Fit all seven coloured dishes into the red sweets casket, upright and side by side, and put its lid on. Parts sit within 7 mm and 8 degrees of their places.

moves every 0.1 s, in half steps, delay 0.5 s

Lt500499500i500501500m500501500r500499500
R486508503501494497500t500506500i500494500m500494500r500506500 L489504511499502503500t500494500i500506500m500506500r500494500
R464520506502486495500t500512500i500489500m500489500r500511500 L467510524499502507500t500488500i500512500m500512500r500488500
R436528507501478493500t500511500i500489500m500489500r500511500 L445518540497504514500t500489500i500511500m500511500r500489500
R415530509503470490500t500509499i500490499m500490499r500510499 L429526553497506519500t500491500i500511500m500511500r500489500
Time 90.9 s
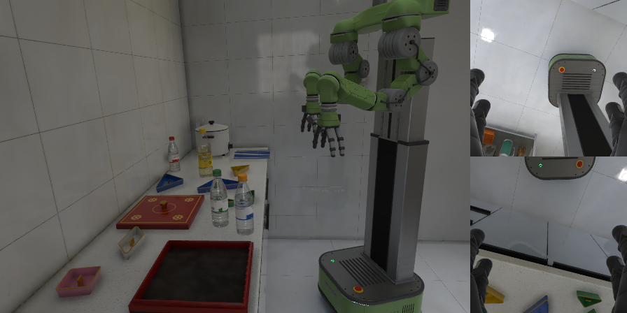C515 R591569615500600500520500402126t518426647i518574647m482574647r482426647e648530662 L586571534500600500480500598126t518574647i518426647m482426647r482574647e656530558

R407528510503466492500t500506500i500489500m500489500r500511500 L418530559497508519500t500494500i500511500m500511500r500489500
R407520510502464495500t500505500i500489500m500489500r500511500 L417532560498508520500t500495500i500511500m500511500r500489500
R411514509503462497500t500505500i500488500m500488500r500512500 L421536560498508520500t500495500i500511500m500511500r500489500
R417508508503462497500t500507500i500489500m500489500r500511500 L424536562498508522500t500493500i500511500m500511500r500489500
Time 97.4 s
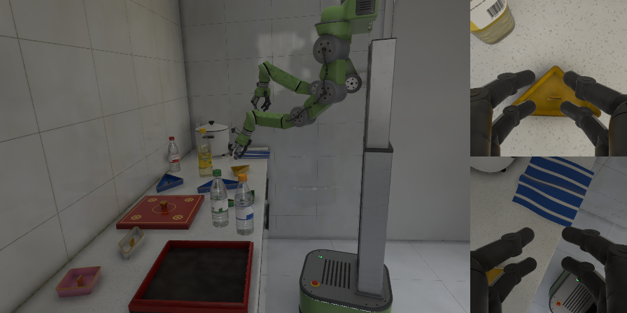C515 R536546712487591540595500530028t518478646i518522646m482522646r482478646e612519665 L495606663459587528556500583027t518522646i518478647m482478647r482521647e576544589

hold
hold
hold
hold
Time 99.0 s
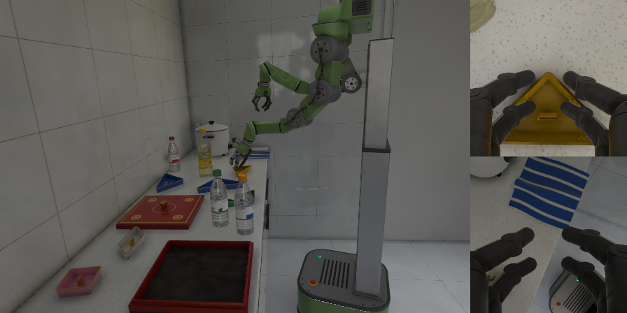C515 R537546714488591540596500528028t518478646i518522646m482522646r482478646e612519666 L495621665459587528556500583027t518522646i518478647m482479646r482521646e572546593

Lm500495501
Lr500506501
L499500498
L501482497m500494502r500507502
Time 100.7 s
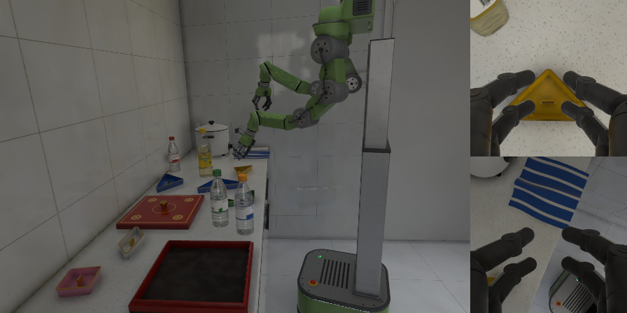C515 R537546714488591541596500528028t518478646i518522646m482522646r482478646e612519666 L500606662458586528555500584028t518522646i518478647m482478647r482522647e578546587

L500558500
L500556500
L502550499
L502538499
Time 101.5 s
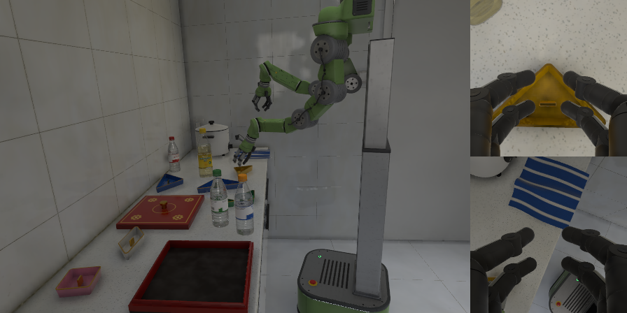C515 R537546714488591541596500528028t518478646i518522646m482522646r482478646e612519666 L499618662458587527554500584028t518522646i518478647m482478647r482522647e576547589

hold
Lm500513498r500487498
Lm500517494r500483494
Lm500517493r500483493
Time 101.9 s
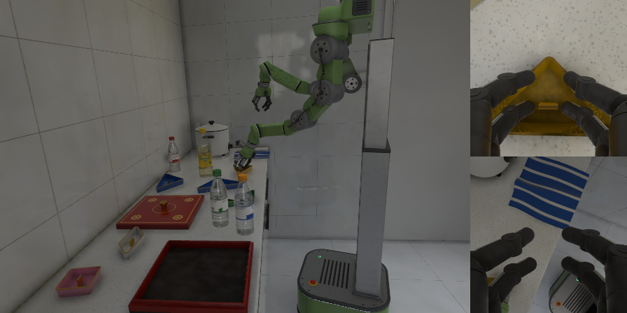C515 R537546714488591541596500528028t518478646i518522646m482522646r482478646e612519666 L500624662458587527554500584028t518522646i518478647m482478647r482522647e576548590

Lm500517493r500483493
Lm500517493r500483493
hold
hold
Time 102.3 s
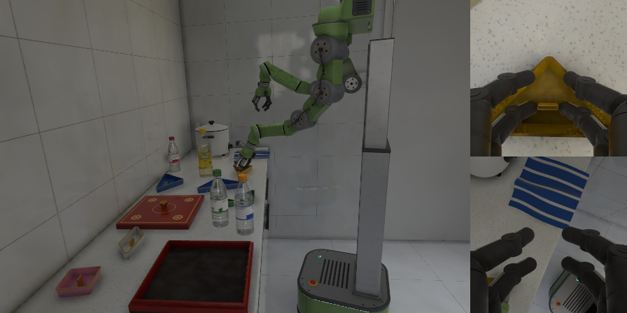C515 R537546714488591541596500528028t518478646i518522646m482522646r482478646e612519666 L500625662458587527554500584027t518522646i518478647m482482646r482518647e576548590

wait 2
L502474499
L501448497500502500500
L500426494500506500500
L495418483500512500500
L482432456500518500500
L473456429500522500500
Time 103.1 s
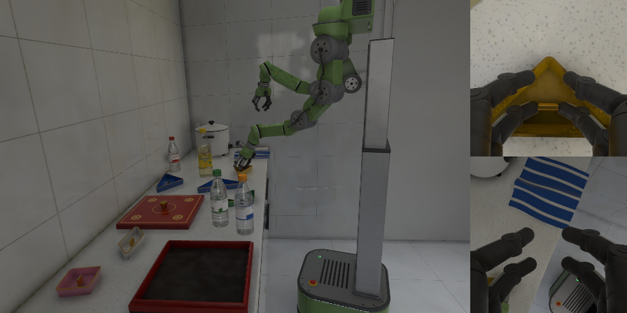C515 R537546714488591541596500528028t518478646i518522646m482522646r482478646e612519666 L500625662458587527554500584027t518521646i518478647m482483646r482517646e576548590

L467476414500524500500
L464486411500524500500
L464496411500524500500
L465500415500524500500
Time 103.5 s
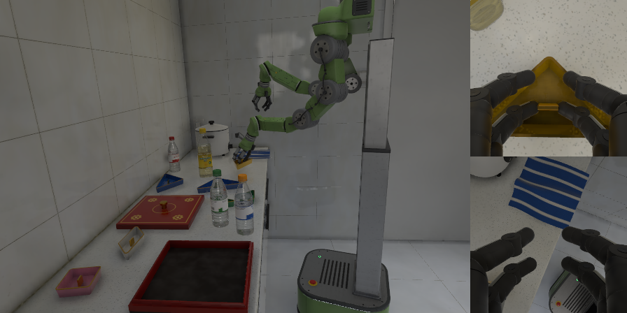C515 R537546714488591540596500528028t518478646i518522646m482522646r482478646e612519666 L499611660459586529558500581027t518522646i518478647m482483646r482517646e578547586

L472504427498522501500
L478504442498516501500
L487504458498510501500
L491500473498506501500
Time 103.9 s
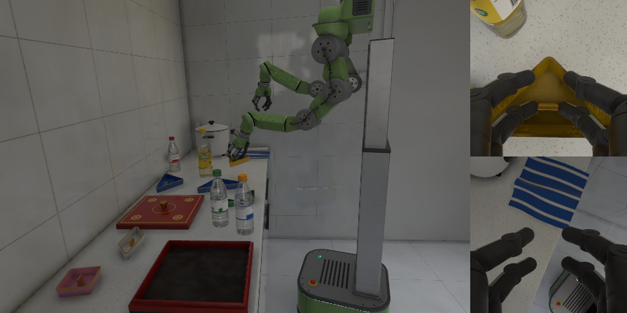C515 R537546714488591540596500528028t518478646i518522646m482522646r482478646e612519666 L492605644465586536571500570027t518522646i518478647m482483646r482517646e579547579

L497500488
L500498496
L504498498500500500500
L502498499
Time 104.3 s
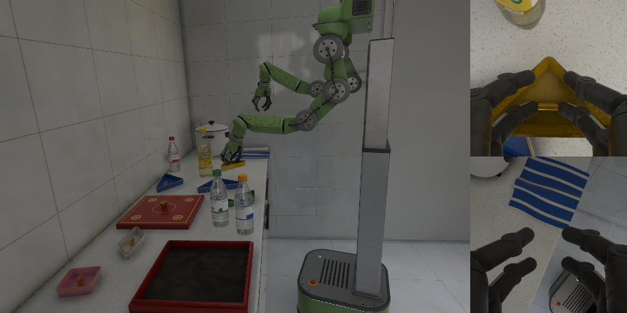C515 R537546714488591541596500528028t518478646i518522646m482522646r482478646e612519666 L485606628471586541582500558027t518522646i518478647m482483646r482517646e576547575

hold
L502498499
B498504499
B495511496
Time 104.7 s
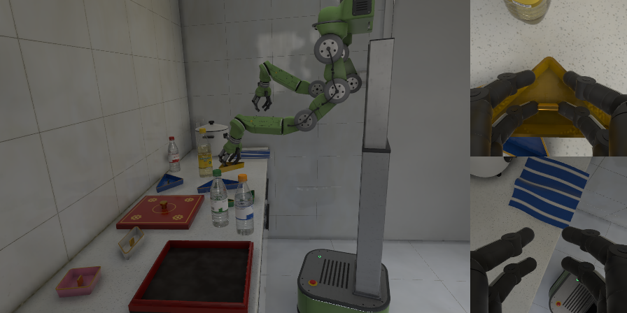C515 R537546714488591541596500528028t518478646i518522646m482522646r482478646e612519666 L484606625472587542583500555027t518522646i518478647m482483646r482517646e575547574

B492520493
B489527490
B486535488
B484542486
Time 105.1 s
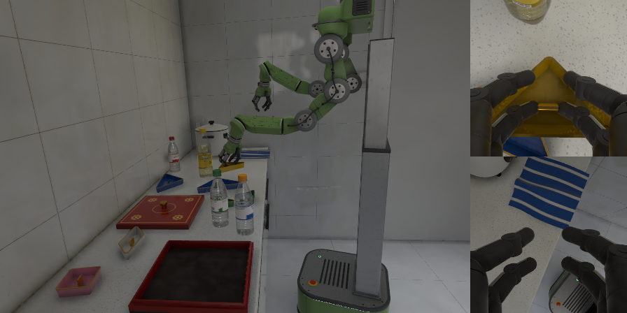C515 R537546714488591541596500528028t518478646i518522646m482522646r482478646e612519666 L484606625472587542583500555027t518522646i518478647m482483646r482517646e575547574

B481547484
B479552482
B478557480
B477560479
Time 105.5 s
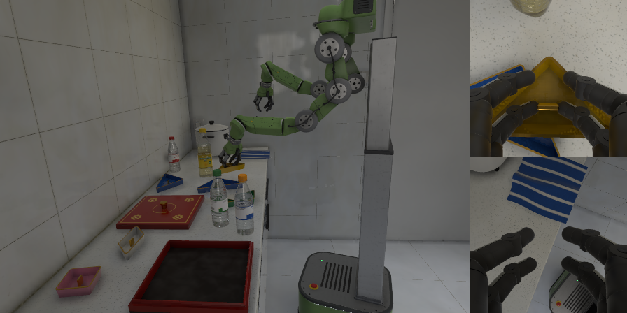C515 R540546707489591541597500526028t518478646i518522646m482522646r482478646e613519658 L484606619473587542585500553027t518522646i518478647m482483646r482517646e574547567

B476561479
B475563478
B475564478
B475562478
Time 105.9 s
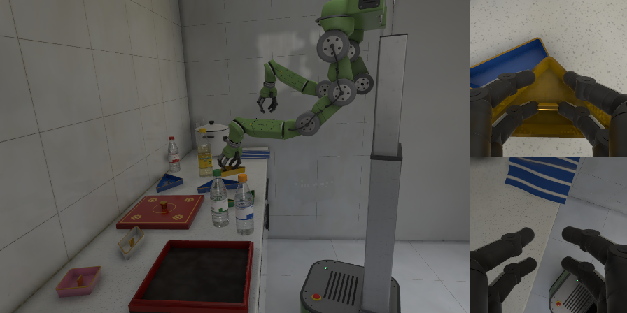C515 R544546688491591541598500521028t518478646i518522646m482522646r482478646e615519637 L484606603475587544587500549027t518522646i518478647m482483646r482517646e572547548

B476561479
B478557480
B479553482
B481548483
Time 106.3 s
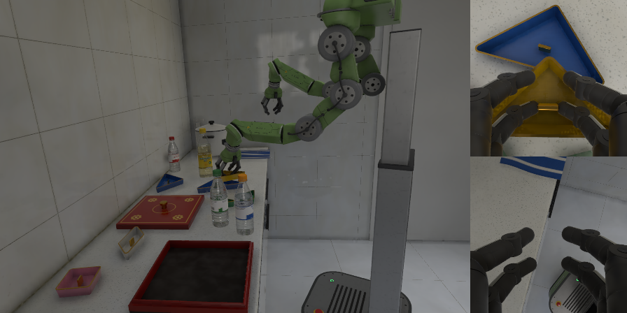C515 R548546665494591542599500514028t518478646i518522646m482522646r482478646e615519610 L483606584478586545590500543027t518522646i518478647m482483646r482517646e566547524

B483543485
B485536487
B488529490
B492521493
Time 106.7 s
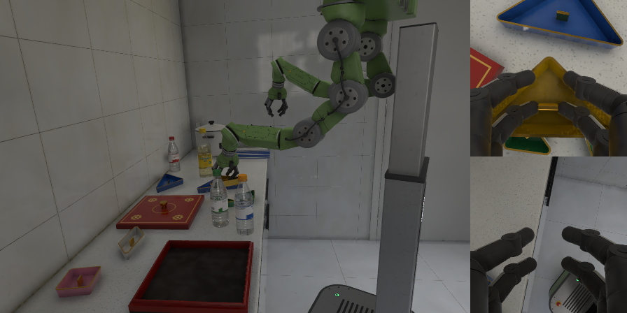C515 R550545642496591542600500508028t518478646i518522646m482522646r482478646e614519583 L480606565481586547593500537027t518522646i518478647m482483646r482517646e560547500

B495513496
hold
hold
hold
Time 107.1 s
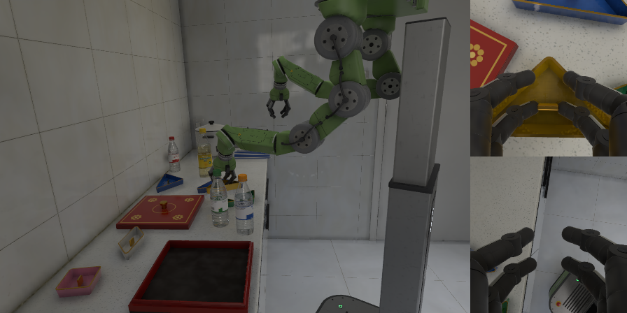C515 R551546626498591542600500504028t518478646i518522646m482522646r482478646e613519564 L478606553483586547594500533027t518522646i518478647m482483646r482517646e554547484

hold
hold
hold
hold
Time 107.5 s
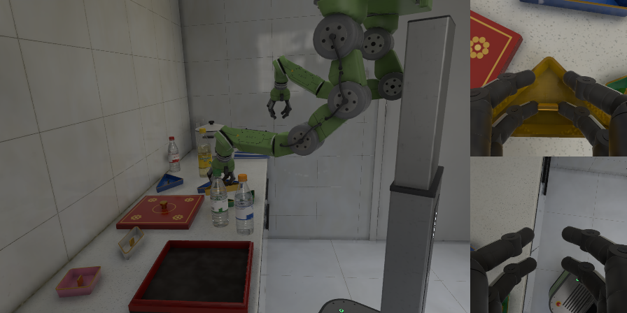C515 R551546622499591542600500503028t518478646i518522646m482522646r482478646e612519557 L477606550484586548595500532027t518522646i518478647m482483646r482517646e552547478

hold
hold
hold
L478490488495504498500
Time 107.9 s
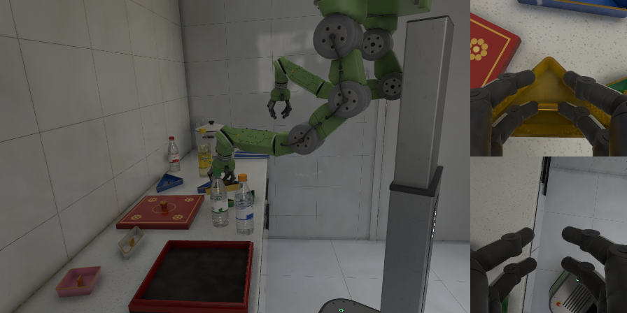C515 R552546623499591542600500503028t518478646i518522646m482522646r482478646e612519557 L477606550483587547595500533027t518522646i518478647m482483646r482517646e553547478

L451480470490510497500
L427470459488514496500
L414466449488516496500
L412456443493516499500
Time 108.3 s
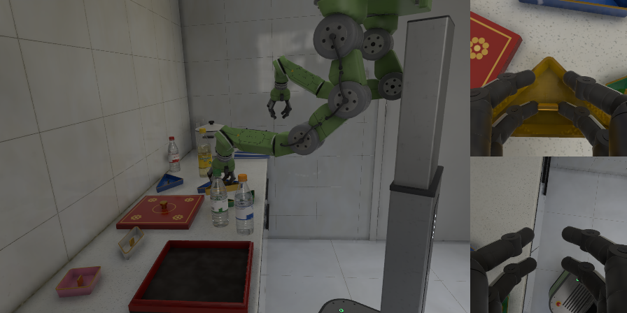C515 R551546623499591542600500503028t518478646i518522646m482522646r482478646e612519557 L477606550484586547595500533027t518522646i518478647m482483646r482517646e552547478

L417450439498514501500
L424444436507514501500
L433440432512514502500
L444434426512514502500
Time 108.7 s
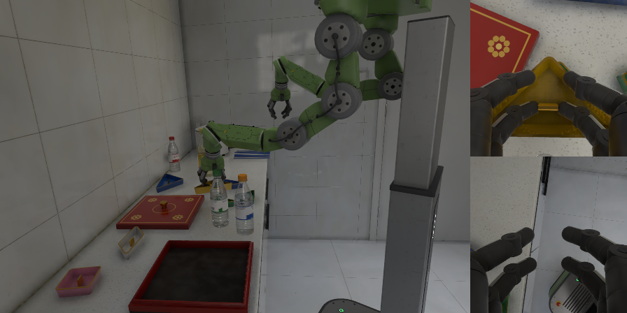C515 R551546623498591542600500503028t518478646i518522646m482522646r482478646e612519557 L465602544489590542597500525027t518522646i518478647m482483646r482517646e543543481

L455432421507516501500
L476438415503520501500
L502446410501524502500
L533466406500528500500
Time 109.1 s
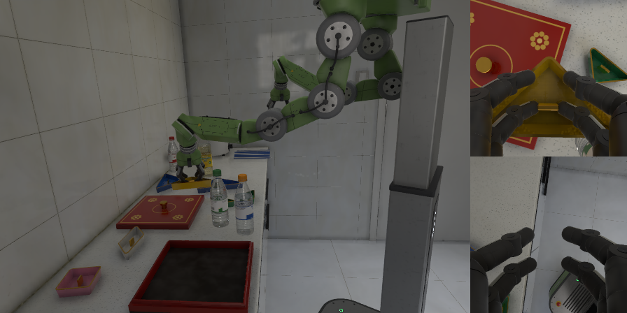C515 R551546623499591542600500503028t518478646i518522646m482522646r482478646e612519557 L447592531494589545599500514027t518522646i518478647m482483646r482517646e527535481

L558486409499530498500
L571508415499530498500e526512468
L575524419499532498500e530520473
L572536423499534498500
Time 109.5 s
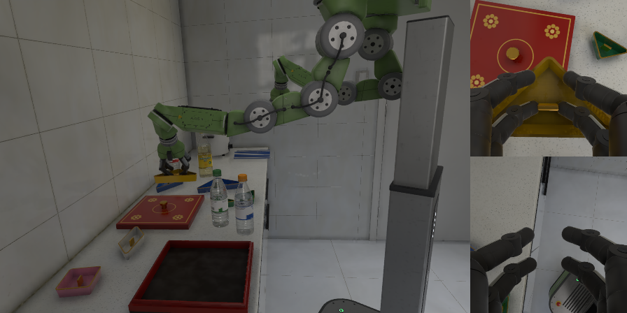C515 R551546623499591542600500503028t518478646i518522646m482522646r482478646e612519557 L439578513500587550600500500027t518522646i518478647m482483646r482517646e517527474

L568542424499534498500
L566546423499534498500
L562550420499534498500
L560552419497534499500
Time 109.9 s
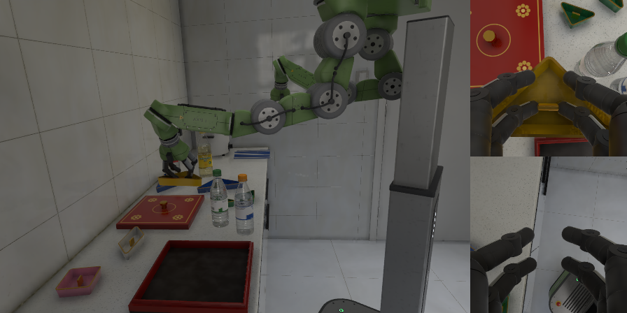C515 R551546623499591542600500503028t518478646i518522646m482522646r482478646e612519557 L451577494510587549598501479027t518522646i518478647m482483646r482517646e521526466

L555554417497536499500e502510480
L550556417497536499500e495500476
L546554418497536499500e493504477
L540546429497532499500e494510481
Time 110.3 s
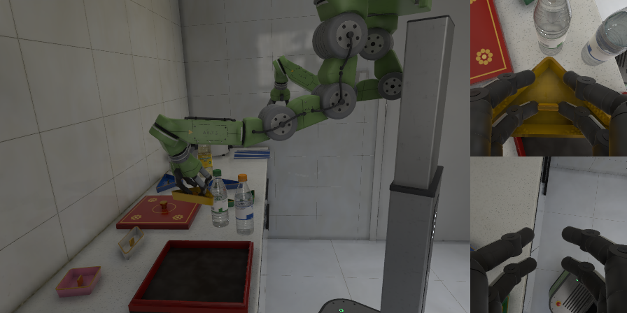C515 R551546623499591542600500503028t518478646i518522646m482522646r482478646e612519557 L464586476522586545589501455027t518522646i518478647m482483646r482517646e527530460

Re496502502 L531536444497524499500e496516484
L521524461497516499500
L514516475498512501500
L510508487
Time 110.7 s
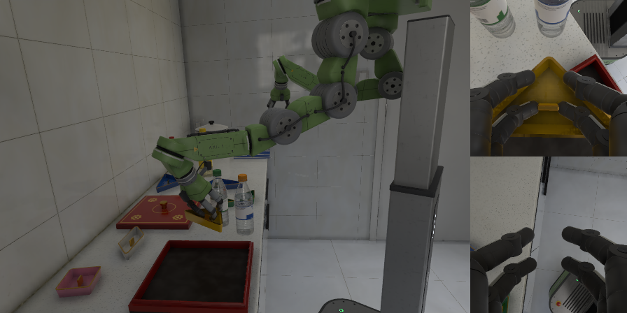C515 R551546623499591542600500503028t518478646i518522646m482522646r482478646e612519557 L475598458533586538575501434027t518522646i518478647m482483646r482517646e528532455

hold
hold
hold
hold
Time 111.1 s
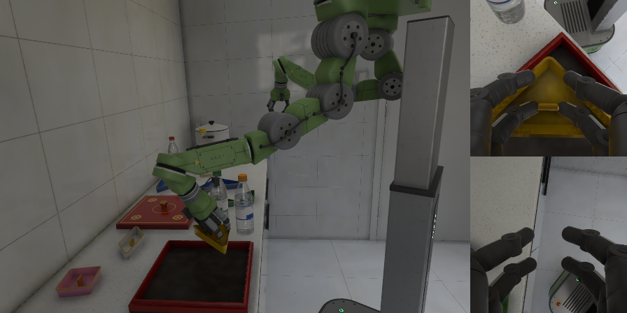C515 R551546623499591542600500503028t518478646i518522646m482522646r482478646e612519557 L480605446539586532563500422027t518522646i518478647m482483646r482517646e527534451

hold
L503496501
L503496503
hold
